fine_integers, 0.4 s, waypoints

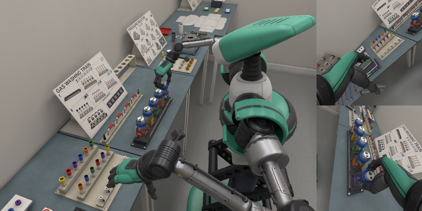R 426 -339 128, 0 1 -100, 68 73 1, 41, tips 15 19 124, 24 75 126, 6 75 125, -10 43 56, -22 42 51. L 377 433 298, -1 0 -100, -94 34 1, 96, tips 15 12 123, 21 -106 124, 4 -106 125, -13 -107 122, -28 -104 102. Base. Camera 231 827 908, 15 -77 -62, -98 -18 -2
42585,-33911,12818,-11499,-29188,-149,4059,1525,1926,12423,2424,7470,12556,624,7499,12482,-1047,4312,5583,-2209,4218,5100,37724,43285,29804,18010,-25626,-31,9600,1511,1201,12308,2107,-10573,12421,399,-10627,12528,-1252,-10684,12157,-2814,-10442,10219,0,0,0

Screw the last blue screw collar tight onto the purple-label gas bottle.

42623,-33821,12741,-21689,-22583,-71,2601,1831,4971,11518,2196,5770,12200,600,5947,11987,-1067,4343,5555,-2171,4218,5113,37781,43282,29841,18011,-25629,-33,9600,1511,1201,12308,2107,-10572,12421,399,-10627,12528,-1252,-10684,12157,-2815,-10442,10219,-3,4,0
